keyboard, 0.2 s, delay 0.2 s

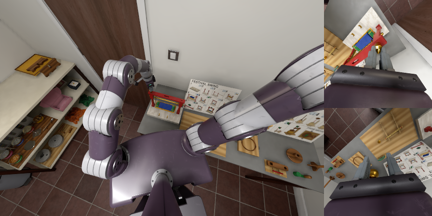R 419 572 168, -1 100 0, -73 -1 68, 46. L -85 668 510, 9 100 3, -35 0 94, 15. Base. Camera 984, 0 89 46, 100 0 0

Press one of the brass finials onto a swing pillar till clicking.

L> f1 s1 x14
